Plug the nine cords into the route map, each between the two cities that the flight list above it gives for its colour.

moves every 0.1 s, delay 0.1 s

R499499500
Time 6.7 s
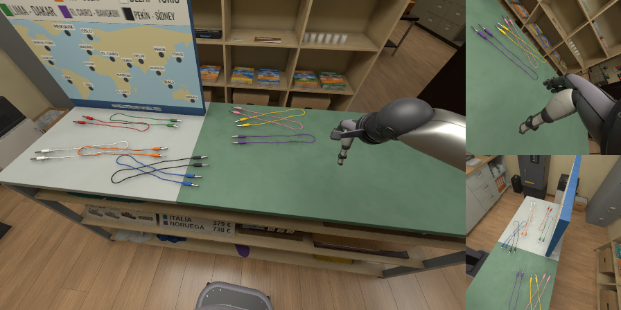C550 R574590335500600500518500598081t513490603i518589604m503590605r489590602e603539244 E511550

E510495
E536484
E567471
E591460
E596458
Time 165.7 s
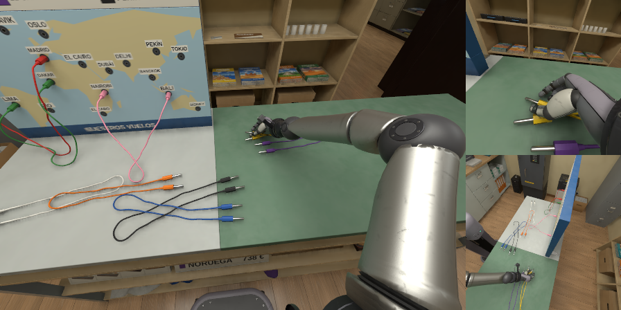C548 R523617386435574516524500597012t513522605i513557605m505536563r492534556e571546298 E494549

R513501496
R512501496t498500500
R508501496t498499499
hold
hold
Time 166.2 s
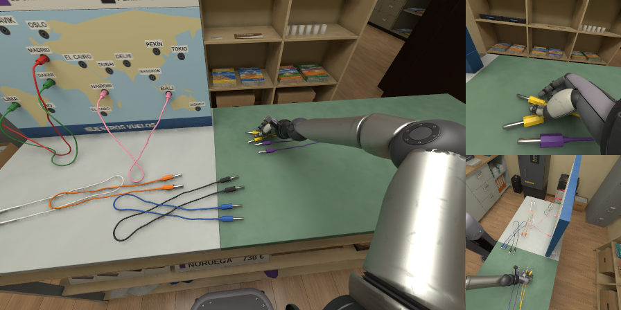C548 R527617385435574516524500597012t514522604i513557605m505536563r492534556e575547297 E494549

R500501498t497499500
Ri499500500
Rt499504500i500495500
Rt499504500
Rt499504500i500494500
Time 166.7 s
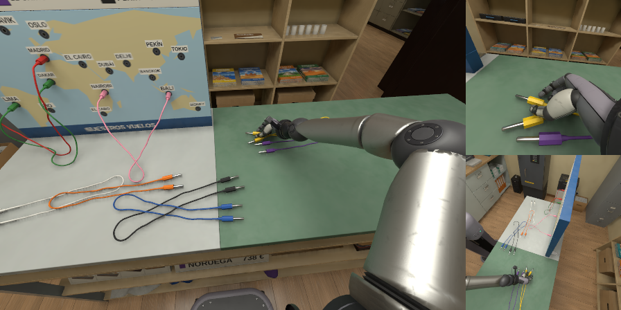C548 R528617385435574516524500597012t513522604i513556606m505536563r492534556e576547296 E494549

Rt500504500i501493499
Ri501493499
R499501499500500500500t499502500i500495500
Rt500504499i501494498m500500499r500500499
Rt500511497i502489496m500500497r500500497
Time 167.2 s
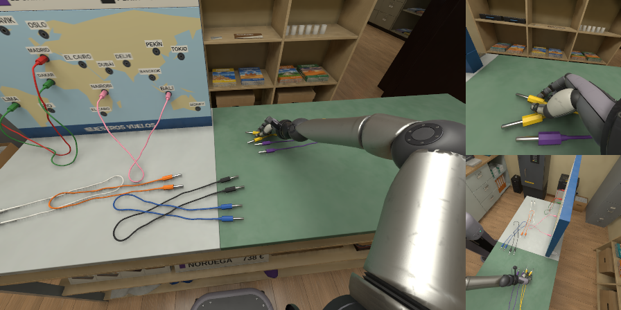C548 R528617385435574516524500597005t513526605i513550606m505536563r492534556e576547296 E494549

Rt501516494i503485493
Ri502486494m500500497
Ri501485494m500500497r500500498
Rt500515495r500500498
R499500499i503485494m500500497r500500498
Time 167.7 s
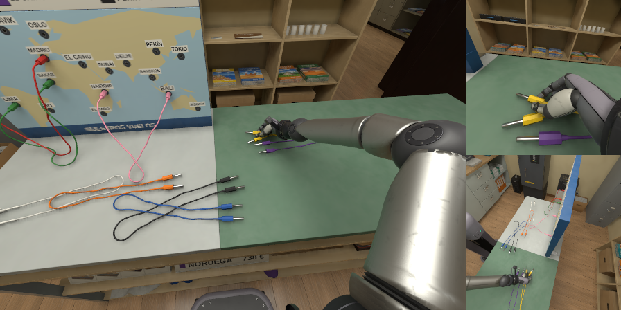C548 R528617385435574516524500597003t514527604i513549605m505537558r492534552e576547296 E494549

hold
Rm500500497r500500498
hold
hold
R499494499m500501498r500501498
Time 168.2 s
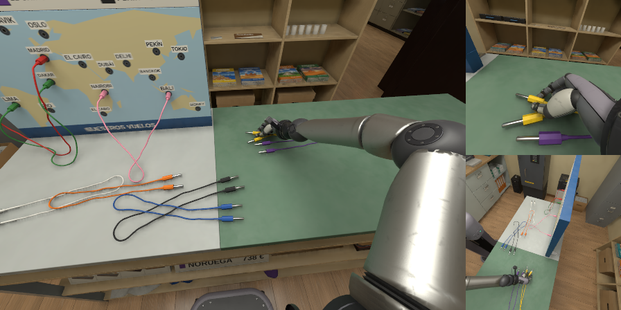C548 R528617385435574516524500597003t514527604i514549605m505537555r492534550e576547296 E494549

R499487499
R499474496501500500500t501513496i502487495
R497463491502501501500t501508498i501492498r500501499
R492455479505508504500t501507498i500493498
R487452467509516507500e463433471
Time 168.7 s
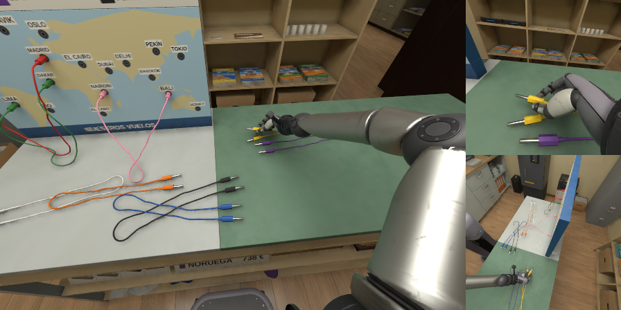C548 R527610383434573517525499597004t513527604i514550606m505538553r492535548e576543294 E494549

R483452460513524511500m500500501
R482454458516528513500t501509498i501491497
R482457460518530516500t502510497i502489496m500499500r500501500
R481460462519530517500t502512497i502488496m500500499
R478462463519529518500t502513496i502486495
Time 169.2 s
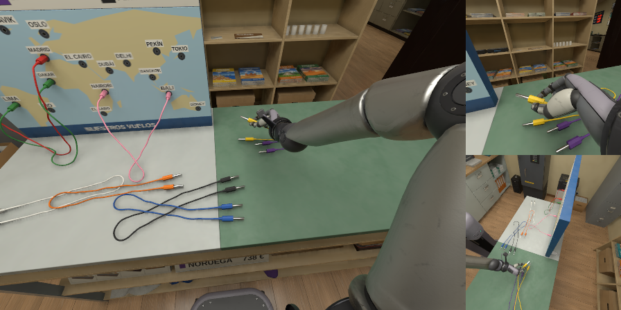C548 R520591370434556550554490583004t513527604i513549606m505537554r492536547e558518283 E494549

R475464464519527519500t502515495i503485494
R472466465519526521500t502515495i503484494r500500499
R471468466518525522500
R470472468516523523500
R470476471513521524500
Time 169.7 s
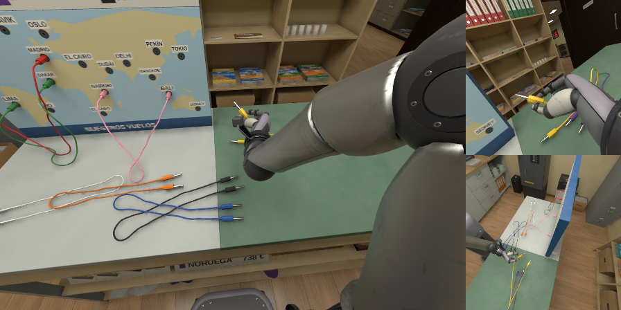C548 R512577359446526580581490558004t513527604i514549606m505538553r492536547e539511275 E494549

R472482476509517522500
R476488482505513519500
R483493488502508513500
Rt502511497i501489496
Rt501507498i500493498
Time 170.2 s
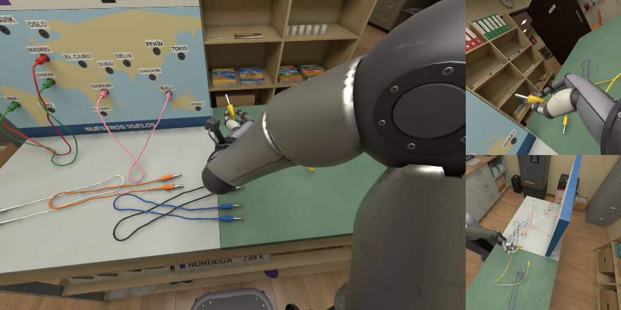C548 R502569350462502593592509537004t513527604i514549606m505538553r492536546e531511273 E494549

Rr500500501
R499500500m500500501
hold
hold
hold
B500505500
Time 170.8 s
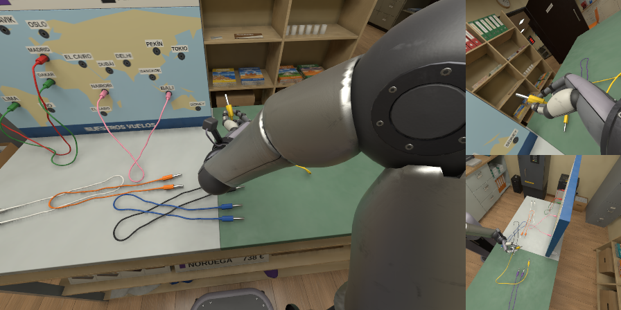C548 R502569350463501593592511537004t513527604i513550606m505538553r492536547e531511273 E494549

B500513500
B500524500
B500533500
B500542500
B500549501
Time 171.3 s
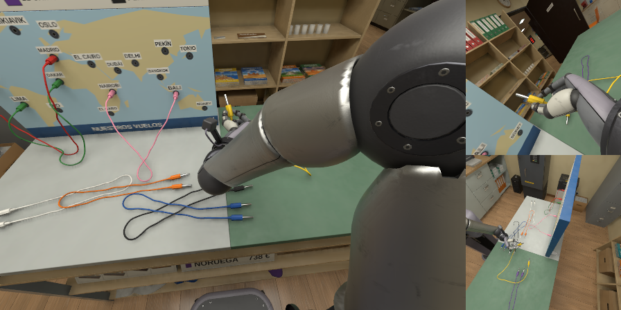C548 R501569350463501593592511537004t513527604i513550606m505538554r492536547e530511273 E494549

B500556501
B500561501
B501566500
B501569500
B500570500
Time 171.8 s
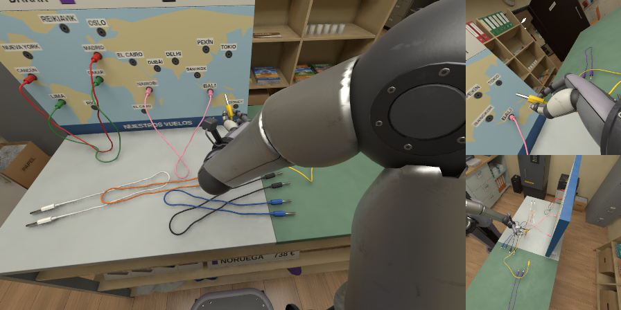C548 R502569350463501593592511537004t513527604i513550606m505538554r492536547e527511273 E494549

B500570501
B500569501
B500567501
B500563500
B501557500
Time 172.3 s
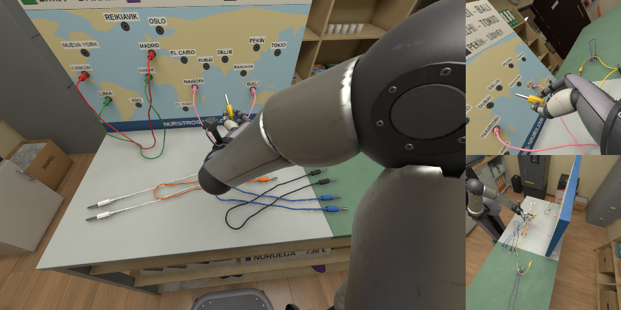C548 R502569350463501593592511537004t513527604i513550606m505538554r492536547e531511273 E494549

B501550500
B500543501
B500535501
B500526500
B500516500
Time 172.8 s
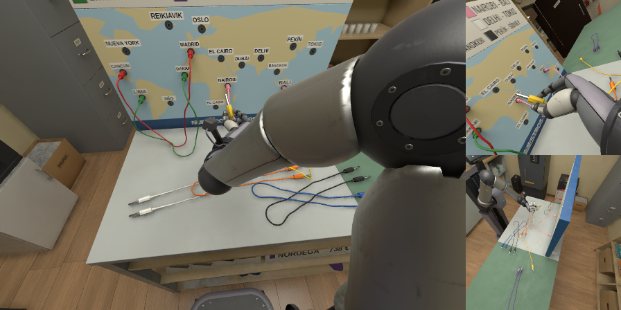C548 R502569350463501593592511537004t513527604i513550606m505538554r492536547e531511273 E494549

B500507500
hold
hold
hold
hold
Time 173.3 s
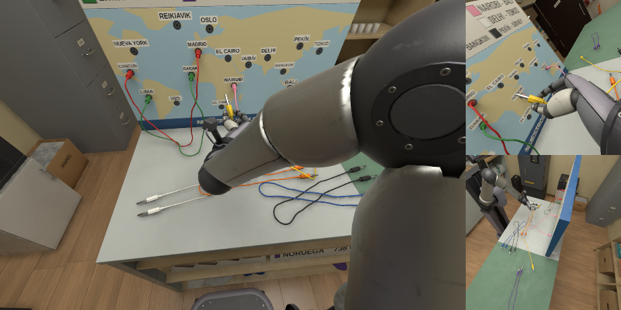C548 R502569350463501593592511537004t513527604i513550606m505538554r492536547e531511273 E494549

R495504499495500501500
R492510500490500502500
R487520503483501504500
R483528506477501505500
R483534513472502506500
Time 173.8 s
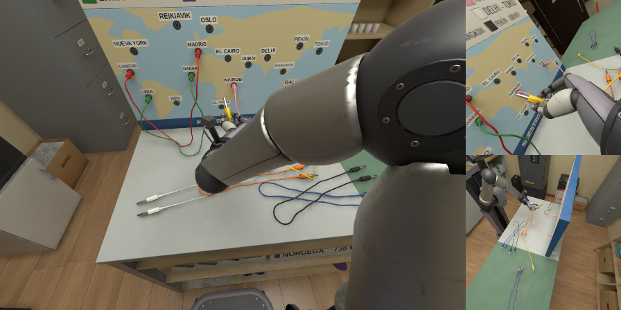C548 R500572351463508593592516535004t513527604i513550606m505538554r492536547e532511274 E494549

R485535519469502507500
R490534527468503508500t501508498i502490497
R494531534468503509500t501510497i502488496
R497528543469503510500t501511496i502487495m500500499
R499525550470503510500t501513496i502486495
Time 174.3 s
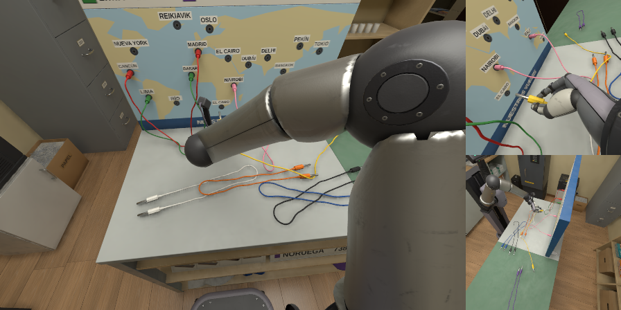C548 R495586358464541584591536521004t513527604i513550606m505538554r492536547e536517284 E494549

R499521552475503508500t502515495i503485494
R499517549481502506500i503484494r500500499
R498512541489501504500
R499508531
R499503519
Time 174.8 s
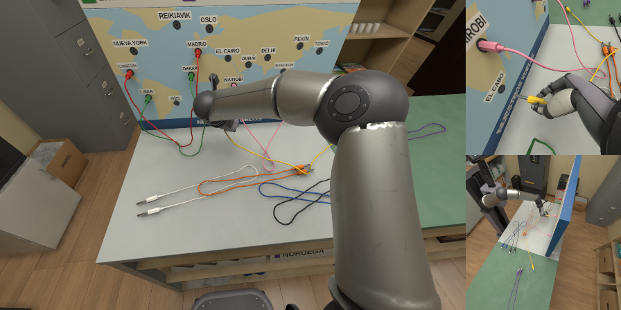C548 R494596377462562569587549503004t513527604i515549606m506538553r492536547e539531297 E494549

R499501509t502513496i501487495
Rt502508498i500491497
Rt502507498i500493497r500500501
Rm500500501
hold
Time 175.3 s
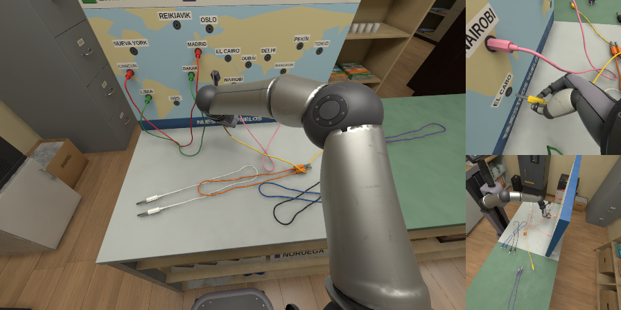C548 R494597382462563568587550503004t513527604i513549606m506538553r492536547e538535300 E494549

Rt501507498
R500499502499500500500
R500499505
R499499507498500500500
R499499508
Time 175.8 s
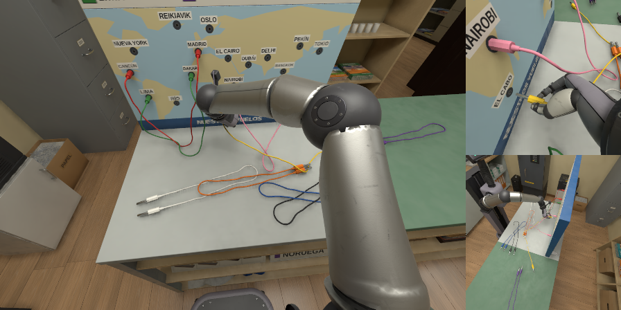C548 R494597383462563567587550502004t514527604i513550605m506538553r492536547e538535300 E494549

R499499508t499507498
R499499507
R499499506
R499498505
R499498505
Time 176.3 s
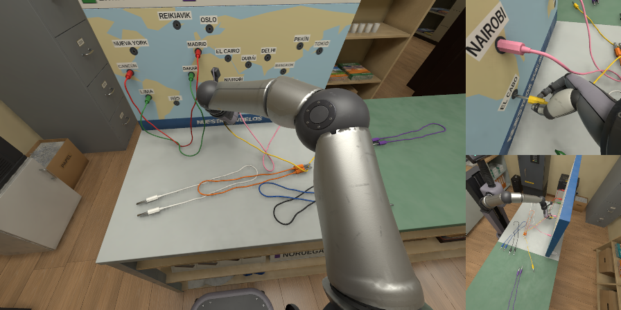C548 R494597386462564566587550502004t512527604i513550605m506538554r492536547e537538301 E494549

R499499504
hold
hold
hold
hold
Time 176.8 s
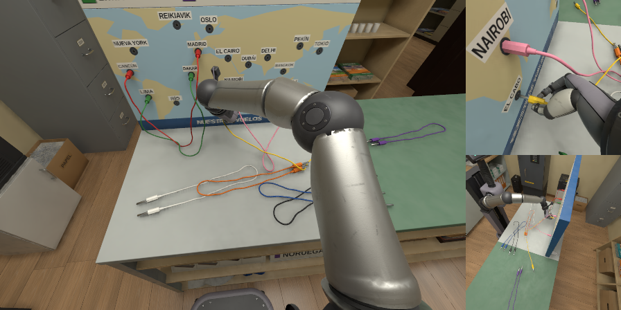C548 R494597387462564566587550502004t512527604i513550605m506538554r492536547e536539302 E494549

hold
R499499501t502511497i502488496m500500501
R499499503t502514496i503485495
R499499503i503484494m500500499
R499498502
R498498504
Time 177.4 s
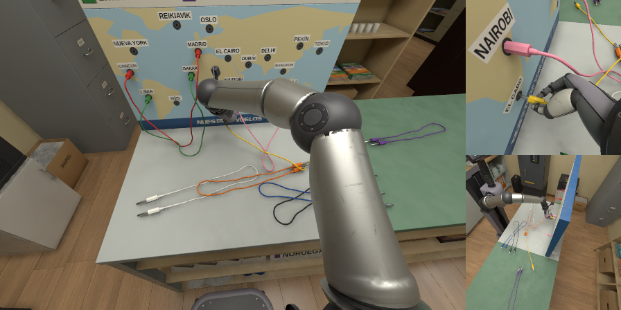C548 R494597388462564567587550502004t512527604i514549606m506538554r492536547e535540302 E494549

R498498507
R497499511
R496499513t502517494i502482492r500500499
R496499515t503520492i503479490
R496499514t504523490i504476488
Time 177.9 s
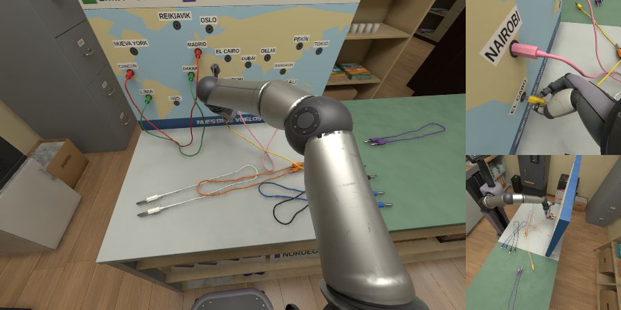C548 R493596391462564566587550502003t511527604i514549605m506538553r492536547e533542304 E494549

R496499514t506525489i505473486
R496500515t508527487i506470483
R496500514t509528487i507469482
hold
Ri507469483
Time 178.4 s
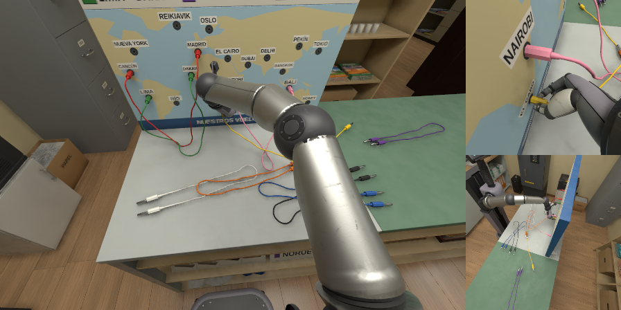C548 R493596395462564566587550501002t509529603i513550605m506538553r492536547e530547305 E494549

hold
hold
R498500501
R499500498
R500499497
R500499496t507521491i505476488
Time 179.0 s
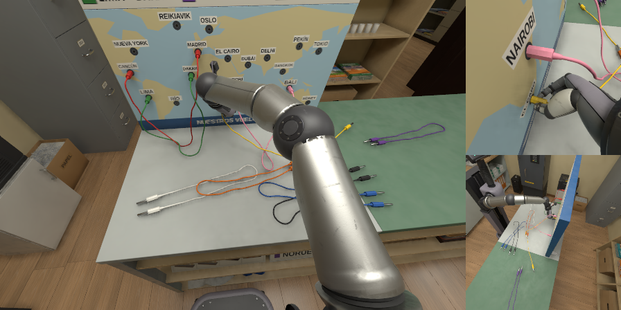C548 R493596395462564566587550501002t509529603i513550606m506538553r492536547e530546305 E494549

Rt502508498i501491498
Rt499500500i500501500
Rt499498500i500502500
Rt499497499i500503499
Rt499496499i499504499
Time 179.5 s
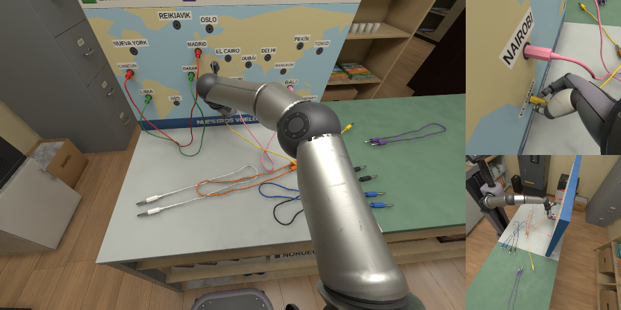C548 R493596394462564567587550502005t509527604i513552606m506538553r492536547e532545304 E494549

R500499498t501495500i499506499m500499504r500499504
Rt503496501i500504500
Rm500499507r500499504
Rr500499505
Ri500499500m500501503
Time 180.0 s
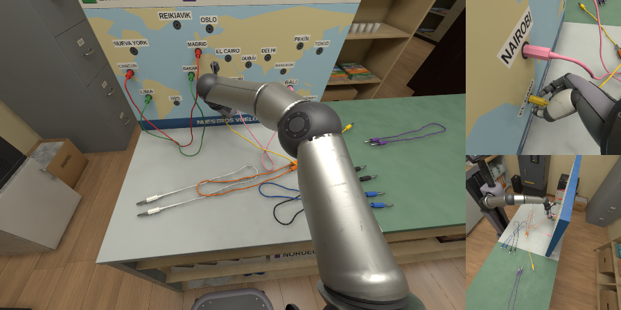C548 R493596394462564567587550502013t511522604i513558605m506536557r492535550e532545304 E494549

Rt501500500m500500502r500499504
Rm500500502
hold
hold
R501496495t500498500i500501500
R504491489
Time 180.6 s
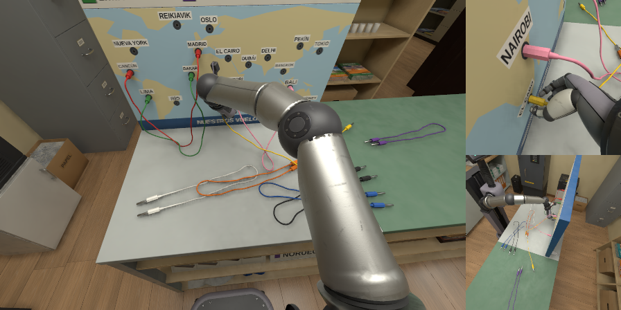C548 R493596394462564567587550502013t512521604i513557605m506536562r492534555e532545304 E494549

R509485479
R513479469i500501500
R517474456499503502500
R521469446498507505500
R524467440497514511500e539457466
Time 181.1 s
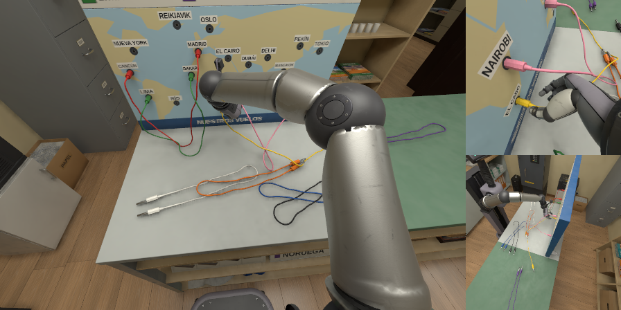C548 R497590384462564567586551501015t512520604i513559605m506536562r492534555e539535300 E494549

R526465438496522516500e540461463
R528467442496528520500
R530469448495533521500
R532473458495535522500
R533478466496536522500
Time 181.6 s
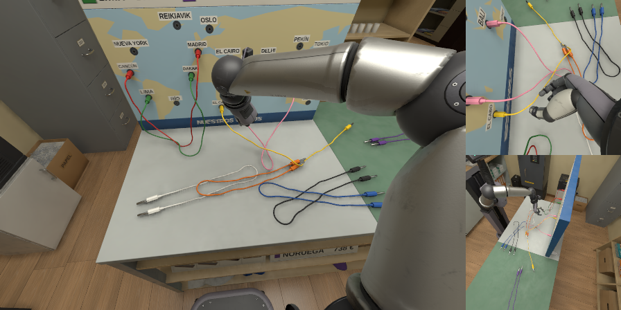C548 R509577362471559576568568473015t512520604i513559605m506536562r492534555e555521287 E494549

R536483476498537522500
R539488484500537521500
R542492491502537521500
R543497496503537521500
R545501502505537522500
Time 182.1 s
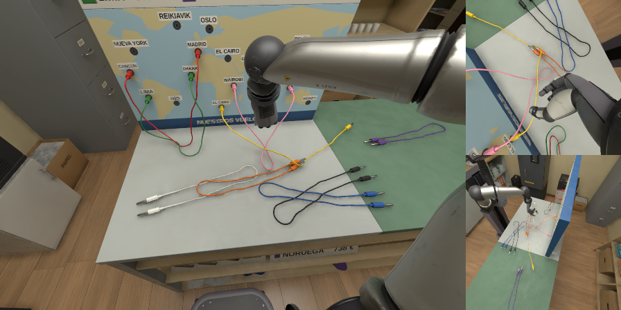C548 R525571355494554584525582449015t512520604i513559605m506536562r492534555e567518278 E494549

R547504506507536522500
R549506510508535522500
R551509513509535522500
R552511515509534523500
R552513517510534523500
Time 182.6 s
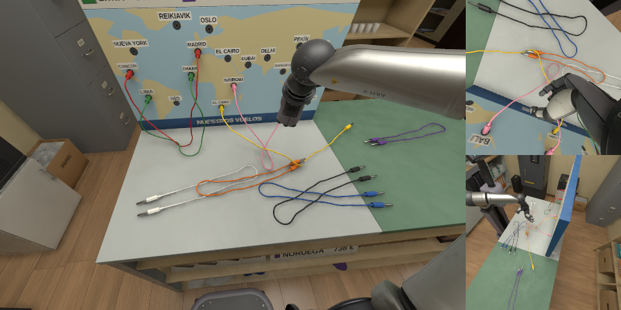C548 R545573358520548586475587458015t512520604i513559605m506536562r492534555e579522272 E494549

R553515519511534523500
R553516521511533524500
R554518522512533524500
R554519523512532525500
R554520524512532525500e516519498
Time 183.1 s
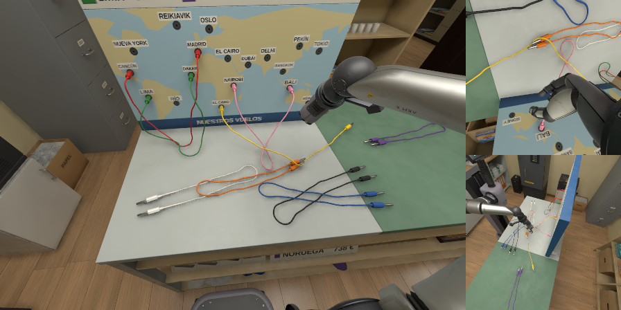C548 R567579366543546578435575491015t512520604i513559605m506536562r492534555e589529269 E494549

R553521524512531526500e514520501
R553522525512531526500
R552522525512530527500
R551524525511530527500
R550525525511530528500
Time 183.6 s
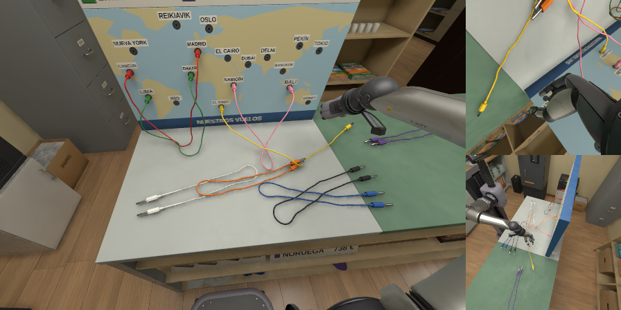C548 R588588375555553564418546533015t512520604i513559605m506536562r492534555e595537270 E494549

R548526524511529528500
R545527523510529528500
R540527520509526525500
R533527517508521521500
R524526513506514514500
